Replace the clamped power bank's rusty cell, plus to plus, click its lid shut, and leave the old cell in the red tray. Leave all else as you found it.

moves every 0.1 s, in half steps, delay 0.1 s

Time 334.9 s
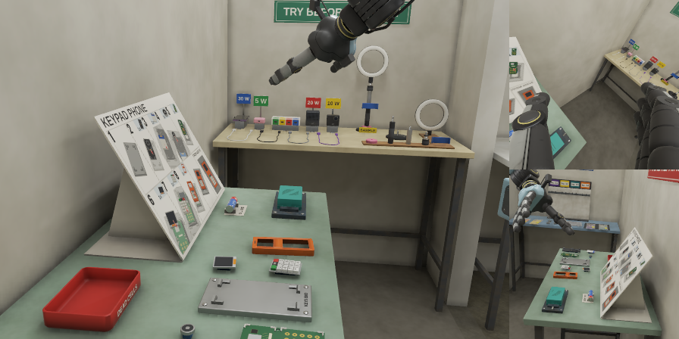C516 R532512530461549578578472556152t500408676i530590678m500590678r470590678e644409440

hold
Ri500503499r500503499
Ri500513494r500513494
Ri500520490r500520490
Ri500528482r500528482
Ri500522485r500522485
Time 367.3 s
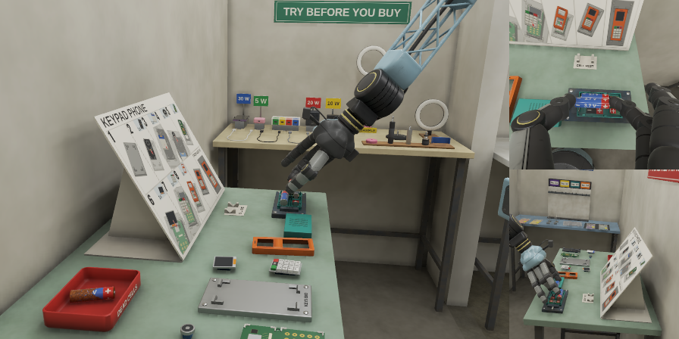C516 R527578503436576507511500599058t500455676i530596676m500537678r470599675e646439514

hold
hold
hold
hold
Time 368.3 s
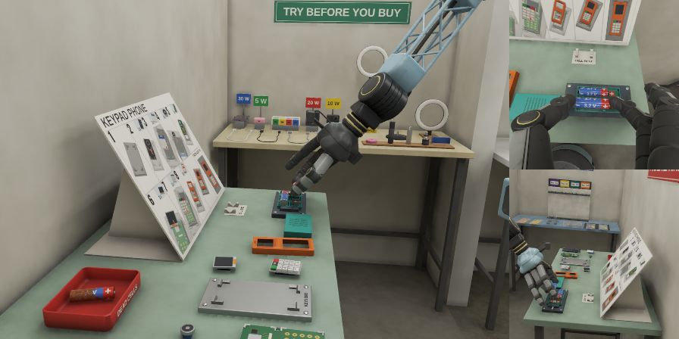C516 R528580504436576507511500599058t500455676i530595676m500537678r470599675e648441517

R499516498
R500516500
R500510500
hold
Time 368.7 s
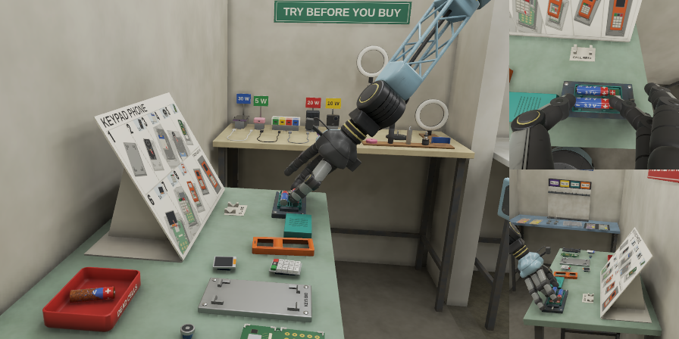C516 R528584505436576507511500599058t500455676i530595676m500536678r470599675e647445521

hold
R500500500t500507499i500499500m500491498
R500498500t500502500i500499500m500497500
R500496500t500499500i500501500m500501500
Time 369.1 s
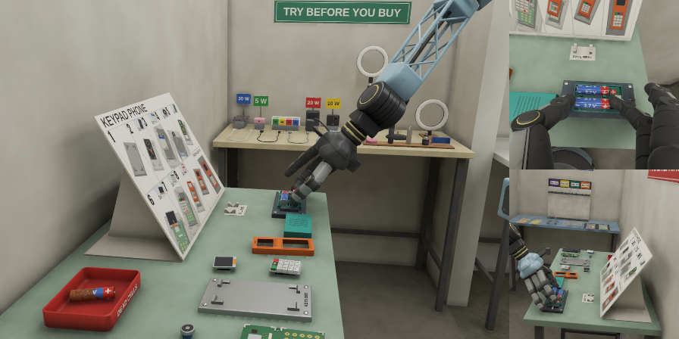C516 R528585505436576507511500599059t500455676i530595676m500537678r470599675e647445521

R501492502i500501500
R503488500t500499500
R507484500t500499500m500501500
R506486498t500497500i500502499m500503500r500502499
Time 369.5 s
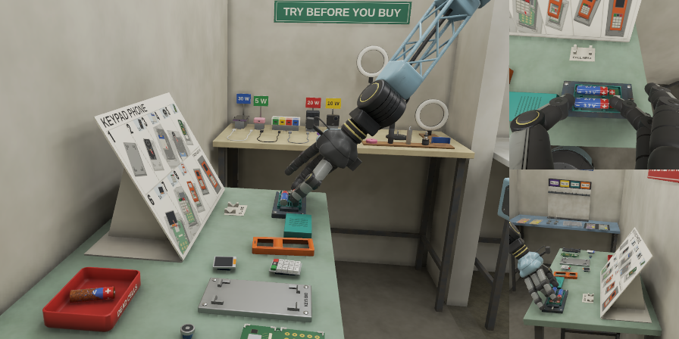C516 R529583505436576507511500599061t500453676i530596676m500538678r470599675e647444520

R502488499t500498500i500515492m500506500r500513492
Rt500499500i500519489r500515491
Rt500501500i500519488m500504500r500515490
Rt500502500i500515489r500512491
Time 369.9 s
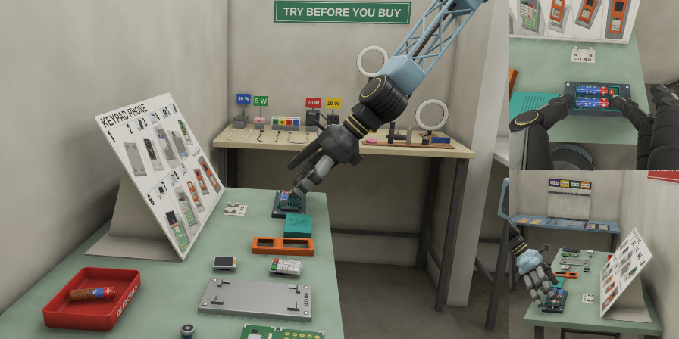C516 R529581505436576507511500599067t500452676i530607670m500542678r470608670e648441517

Ri500511491r500506495
Ri500508493m500498500r500510491
R500498500t500505500m500495500
R500496500t500508500m500491500
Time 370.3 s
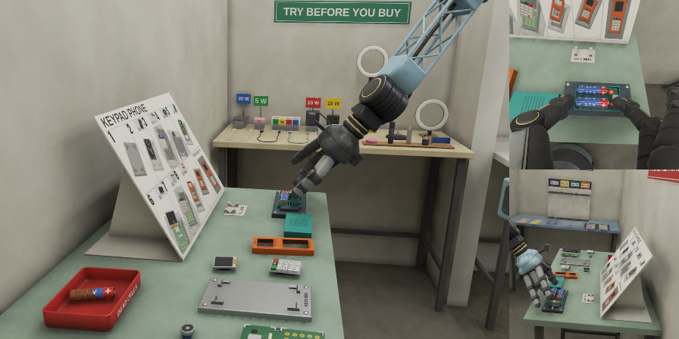C516 R529581505436576507511500599067t500453676i530622659m500543678r470617664e648441517

R500496500t500511500m500489500
R500496500t500512500m500488500
Rt500512500m500488500
Rt500511500m500495500
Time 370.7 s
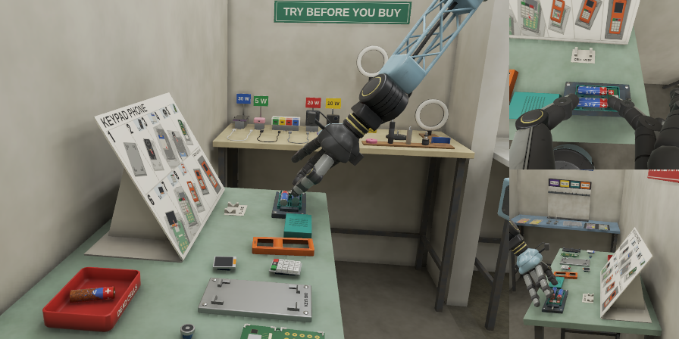C516 R529580505436576507511500599047t500462676i530624657m500533678r470619662e649441517

Rt500506500m500495500
Rt500501500m500499500
R500504500t500506498i500498502m500488497r500504496
R500506500t500502500i500500501m500499500r500506495
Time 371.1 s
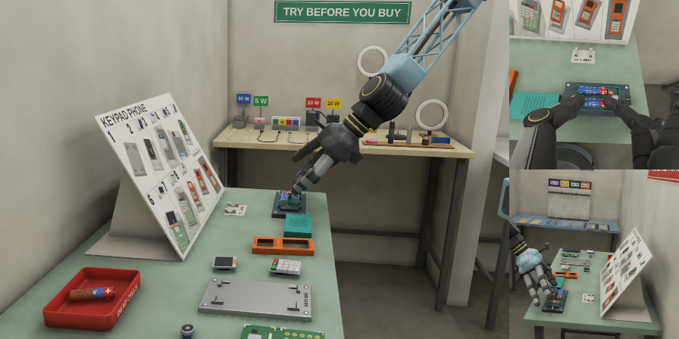C516 R529580505436576507511500599031t500471676i530624657m500525678r470619662e649441516

R500508500t500506498i500499502m500493498r500505496
R500508500t500500501i500501499m500504501r500503497
R500512500m500503501r500503497
R500514500i500502498
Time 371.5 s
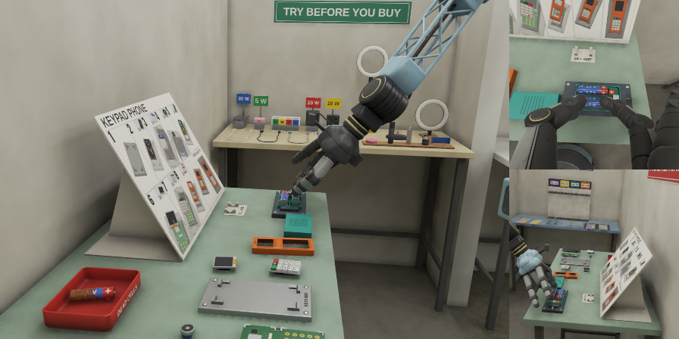C516 R529581504436576507511500599022t500475675i530624658m500520677r470623659e648442518

R500516500
R501518502m500505502
R501518502
R501522502t500498501m500506502
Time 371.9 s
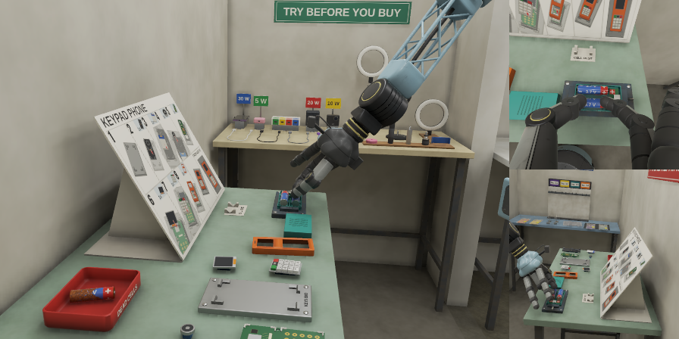C516 R529583504435576507510500599023t500475676i530623659m500521677r470624657e648444520

R501526502m500506502
R498502501500500500500m500506502
R501500502500500497500m500506502
R500502500503500498500t500497501
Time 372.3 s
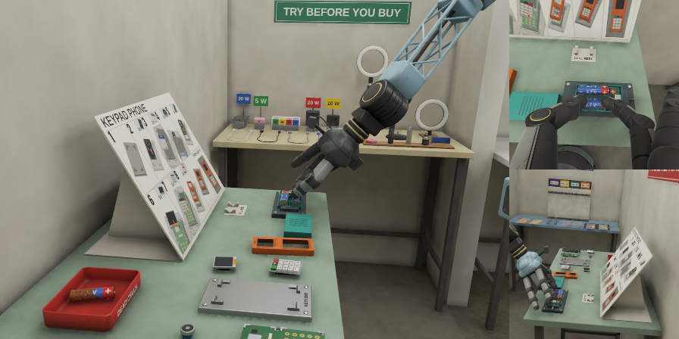C516 R529583504435575506511502599025t500475676i530623658m500523678r470624657e650445522

Rt500499500m500502500
hold
R500502500m500499500
R502500499500500497500m500498499
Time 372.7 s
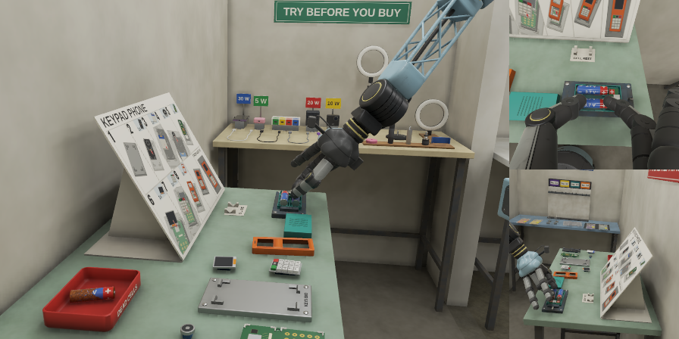C516 R529583505435576507511501599030t500474676i530623658m500527679r470624657e649445521

R503490500m500497499
R502480499
R500466500m500499500
R500462500t500501500
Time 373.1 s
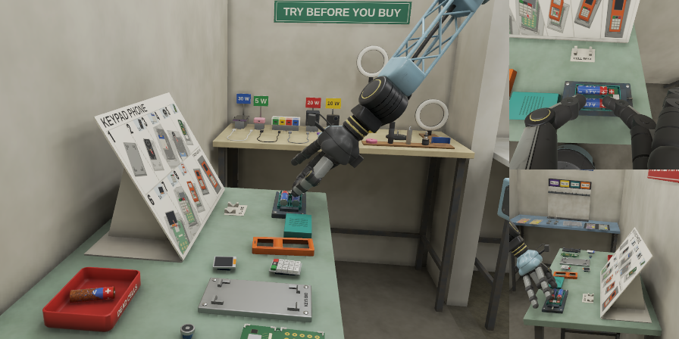C516 R529581505436576507511501599028t500473676i530623658m500525678r470624657e649441517

R500472500
hold
hold
hold
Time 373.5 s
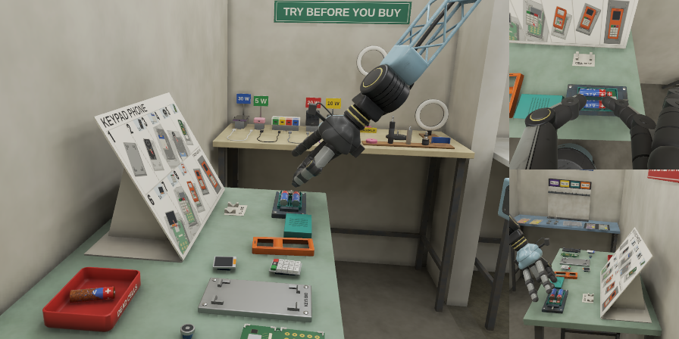C516 R529575504436577507511500599027t500474676i530623658m500524678r470624657e650436511

R500498493502510499500t500498500m500501500
R499496481500520497500t500495500m500504500
R496492466499534496500t500491500m500508500
R496490459499544496500t500489500m500510500e434462434
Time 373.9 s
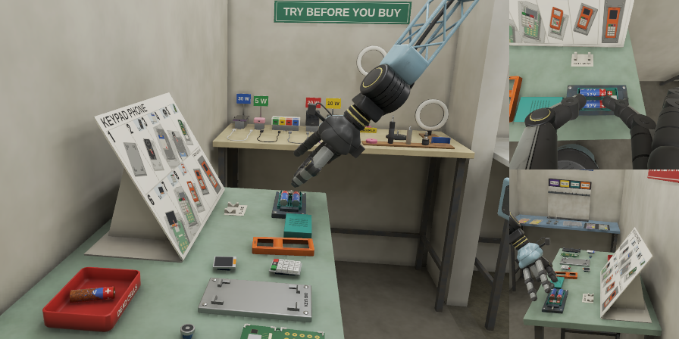C516 R529575503437577511518500598029t500473676i530623658m500525678r470624657e647434508

R495492455501550494500t500488500m500512500e431472444
R495494455502552496500t500488500m500512500e428484453
R495498455500552497500t500488500m500512500e424494458
R494498450502552499500t500487500m500512500e420502463
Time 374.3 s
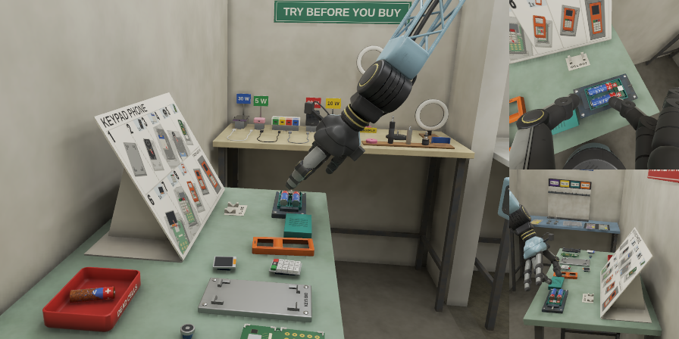C516 R529573495447579531550500587054t500461676i530623658m500538678r470625657e634429497

R495502452502552499500t500487500m500512500e416510474
R495504455503552500500t500489500m500510500e413520481
R493506456503550500500m500506500
R493510456504550499500
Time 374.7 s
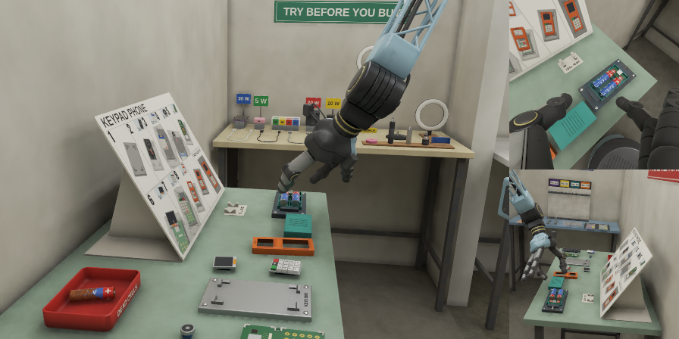C516 R528573486461578549578500563081t500447676i530623658m500552678r470625657e617430491

R492512457506550501500
R492518454506552501500
R492520454508552501500e396554481
R492522454510552500500
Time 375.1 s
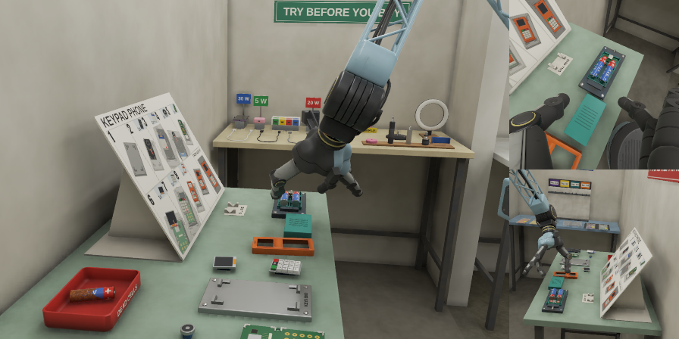C516 R527576477481577561595499531087t500444676i530623658m500554678r470625657e598437487

R492524454511550502500
R493522463510542500500
R497516475508528501500
R498508490506516501500
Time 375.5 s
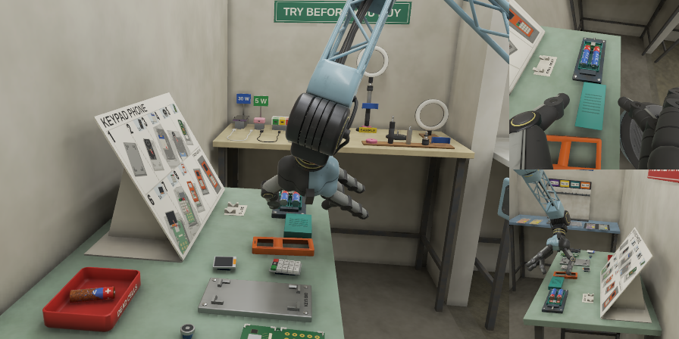C516 R527580468503572569600499496087t500443676i530623658m500554678r470625657e579448481

R499502496
hold
hold
hold
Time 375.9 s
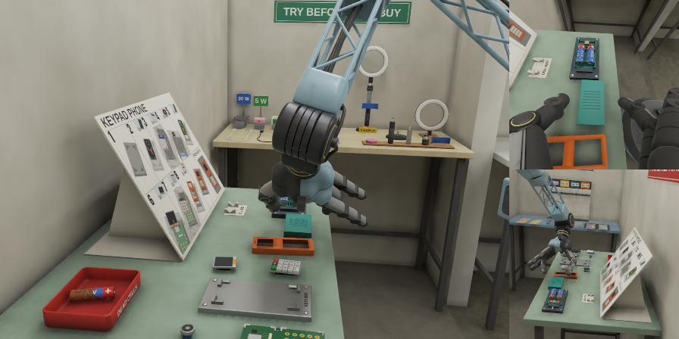C516 R526581466508570571599500489087t500443676i530623658m500554678r470625657e575451479

R497516507t500501500i500501499m500499500
R498530514t500504500m500496500
R497538517497500500500t500507500m500492500e485526520
R499536513t500510500i500502498m500489500e487526519
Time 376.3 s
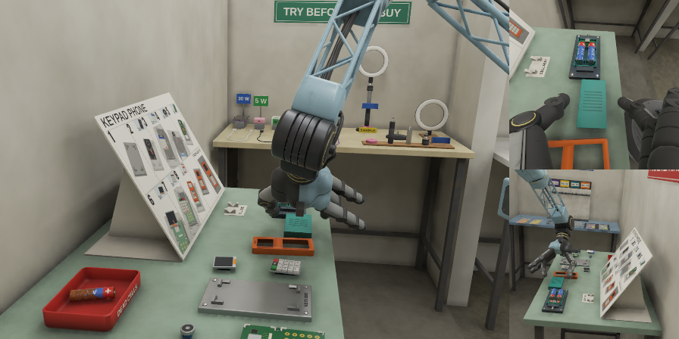C516 R526585468508570571599500489084t500445676i530623659m500552678r470625657e574453479

R500532510t500511500m500488500
R501528504t500512500m500488500
R501516502t500512500m500488500
Rt500512500m500488500
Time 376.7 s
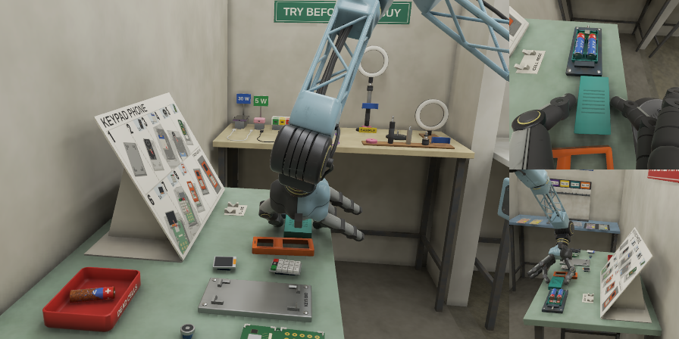C516 R526591470508571570599500489059t500457676i530622659m500539678r470625657e571457482

Rt500504500m500499500
Rt500512497i500501499m500481495r500497503
Rt500524492i500497502m500463485r500493506
Rt500534487i500494505m500449476
Rt500533488i500492506m500451477r500492506
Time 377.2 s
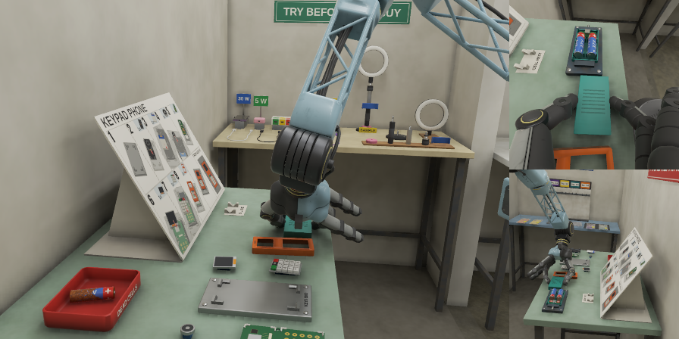C516 R526592470507571570599500489052t500460676i530620661m500535678r470622659e571458482

Rt500534488i500494504m500450477r500492506
Ri500496503r500492506
Ri500499501r500492505
Ri500501499r500492505
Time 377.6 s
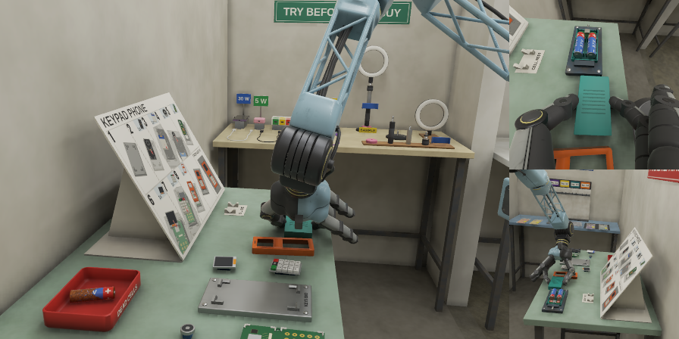C516 R526592470508571570599500489051t500461675i530607671m500535678r470613666e571458482

Rr500492505
Rr500492505
Ri500497502r500492504
R498498501i500495503r500495502
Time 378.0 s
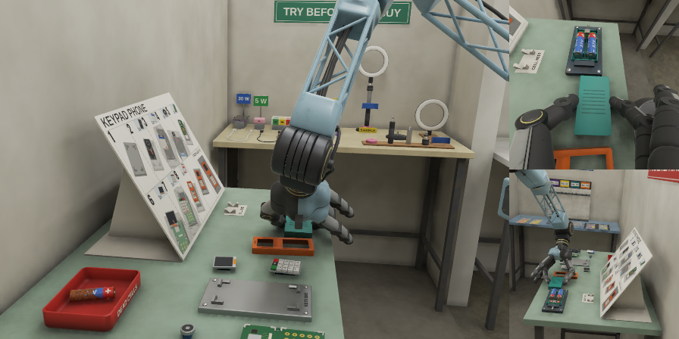C516 R526592470508571570599500489051t500461675i530608670m500535678r470603672e571458482

R498488501
R500472500i500498501r500496502
R500454500i500498501
R500442507e536462499
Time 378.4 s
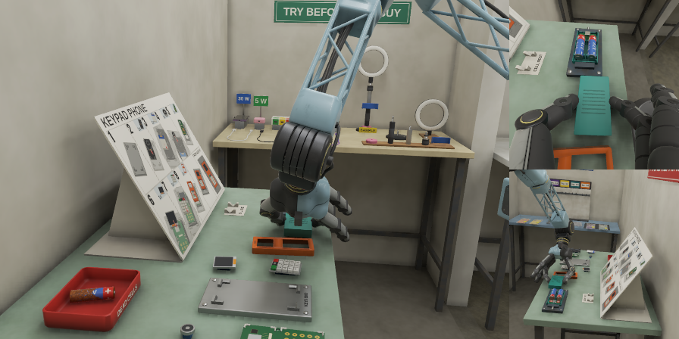C516 R526589470508571570599500489051t500461675i530603673m500535678r470598675e572456482

R500446534e544464513
R497460566i500498501e547470525
R496480588e545482532
R495494597e538492537
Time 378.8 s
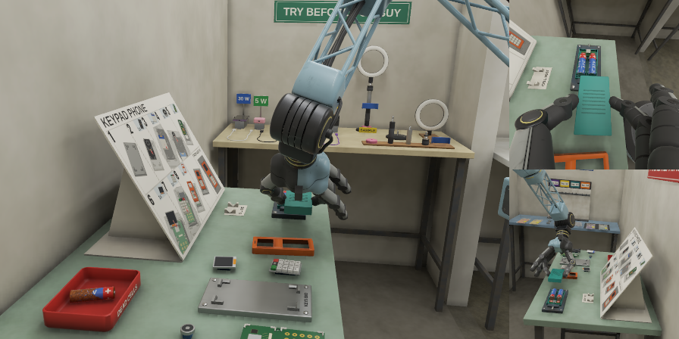C516 R526579477508571570599500489051t500461675i530602673m500535678r470595677e581448484

R496500598e534496537
R495502597i500498501e530498535
R496510581e519504531
R498516563e511510526
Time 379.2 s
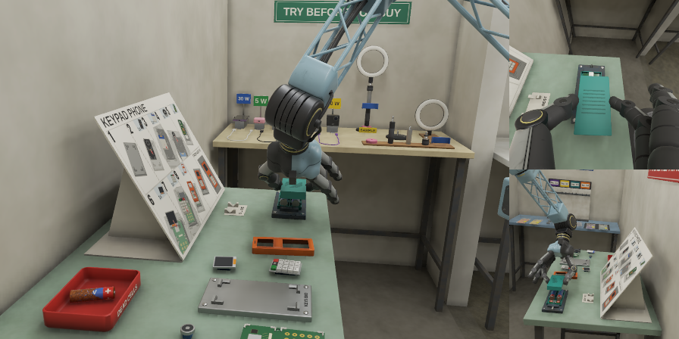C516 R524578497508571570599499489050t500461675i530601674m500535678r470595677e588447492

R498522536e498514518
R499524516e491516511
R498518501e491512504
hold
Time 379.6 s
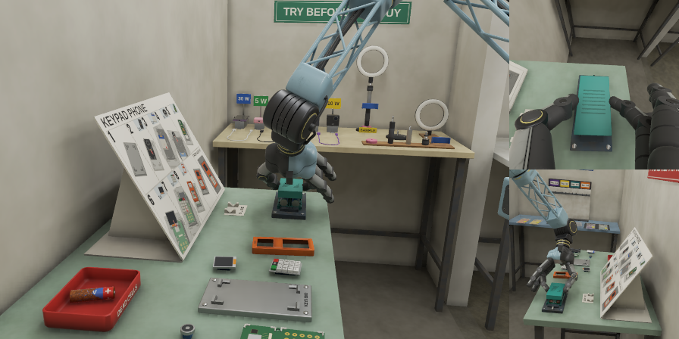C516 R524582506508571570599500489050t500461675i530599675m500535678r470595677e589450496

hold
hold
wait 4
R502502499
R502506499
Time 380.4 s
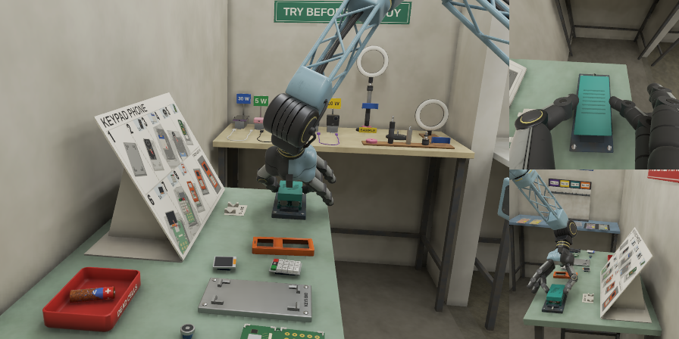C516 R524583506508571570599500489050t500461675i530599675m500535678r470595677e588450496

R500510500
R500512500
R500512500
R500512500
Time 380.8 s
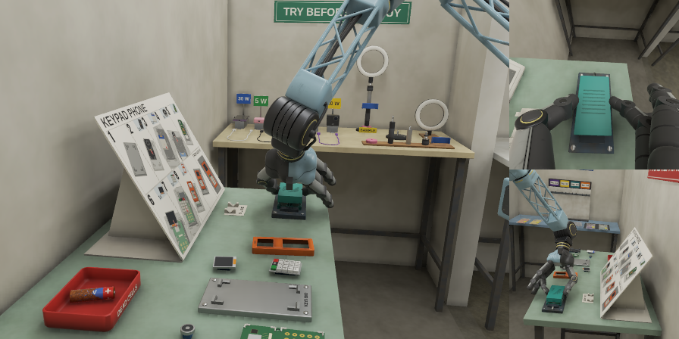C516 R524585506508571570599500489050t500461675i530599675m500535678r470595677e587451497

R500512500
R500512500
R501514502
R502518503
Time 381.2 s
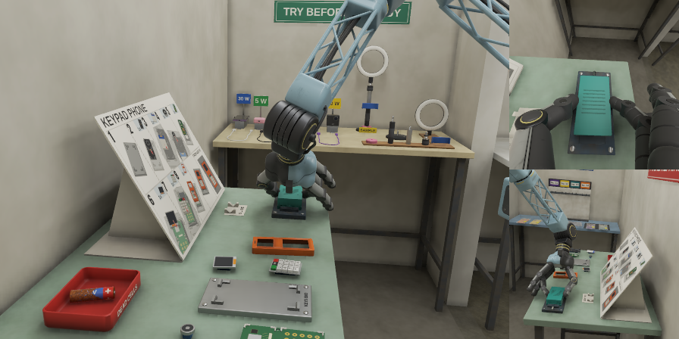C516 R524586506508571570599500489050t500462675i530599675m500535678r470595677e586453497

R501522504
R502526506
R498502501500500500500
R500500500
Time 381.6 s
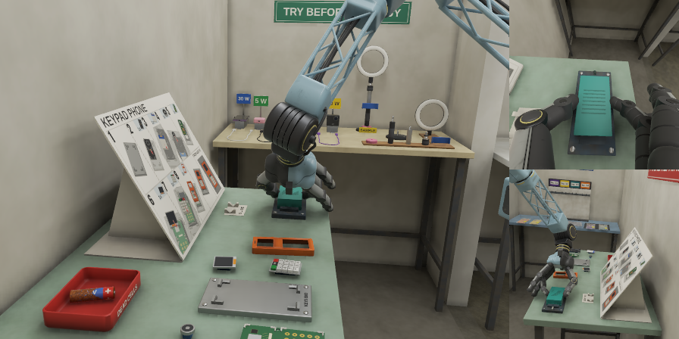C516 R524587506507570571599500489050t500462675i530599675m500535677r470595677e586453497

hold
hold
hold
hold
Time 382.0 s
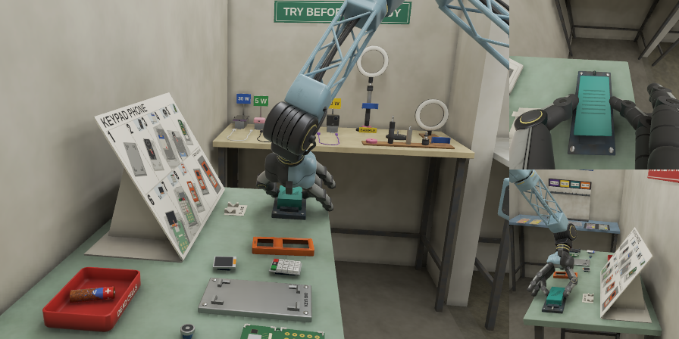C516 R524587506508570571599500489050t500461675i530599675m500535677r470595677e586453496

Rt500529491i500499500m500456482
R500502500t500512497m500480495
Rt500499500i500501500m500500501
R500500500i500501500
Rm500501500
R501498502t500500499
R501486502t500498500m500501499
R502470499t500494500i500506497m500506500r500507497
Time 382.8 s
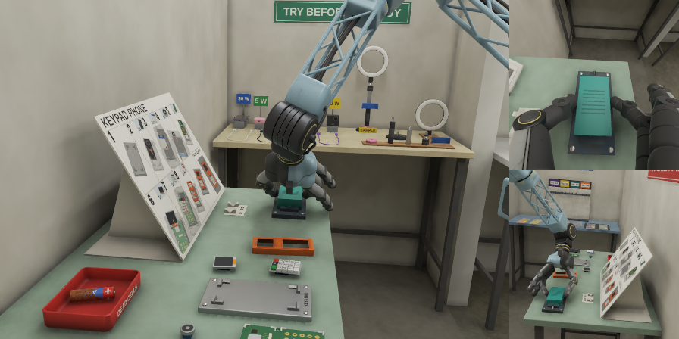C516 R524586506508570571599500489056t500459675i530600675m500538678r470595677e586452496

R501458494t500489501i500513492m500511500r500517491
R502450489t500488501i500513491m500513500r500521487
R505440477499500498500t500488500i500517487m500512500r500519487e531464481
R511432463t500488500i500512491m500511500r500512491e533458474
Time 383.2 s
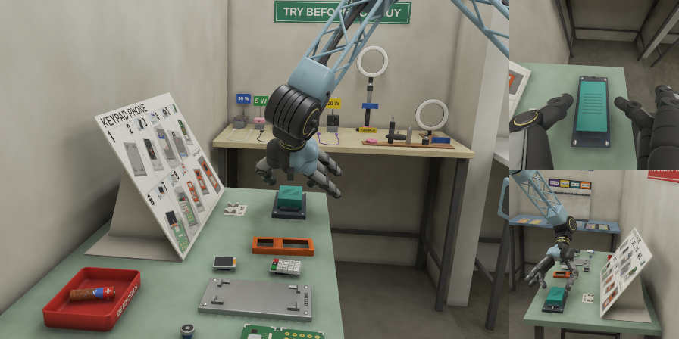C516 R524577504507571570599500489077t500449676i530611668m500549678r470611667e590447493

R515430455t500492500i500511492r500510492e533454467
R514432454e532456463
R509446464i500503498
R505464477i500502498r500502498
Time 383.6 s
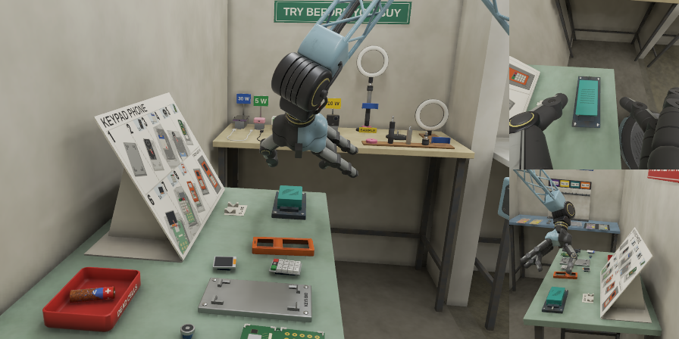C516 R527563495507571570599500490094t500440676i530623659m500557678r470623658e598437487

R502484489
hold
R500500500
hold
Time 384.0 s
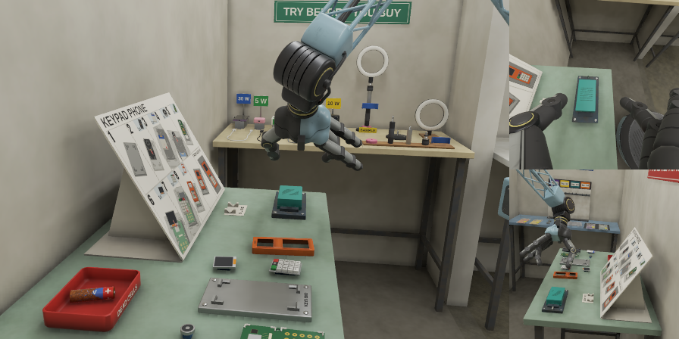C516 R528560493508571570599500489094t500440676i530625657m500557678r470624657e600434484

hold
hold
hold
hold
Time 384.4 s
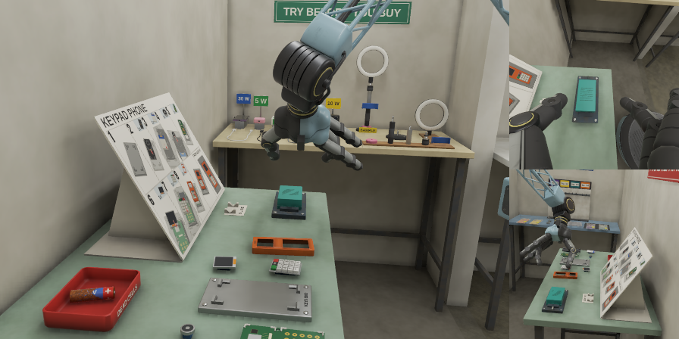C516 R528559493508571570599500489094t500440676i530625657m500557678r470625657e600434484

hold
hold
hold
hold
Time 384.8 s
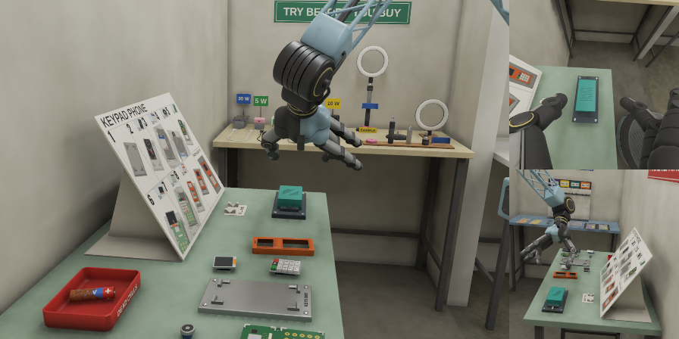C516 R528559493508571570599500489094t500440676i530625657m500557678r470625657e600435484

done
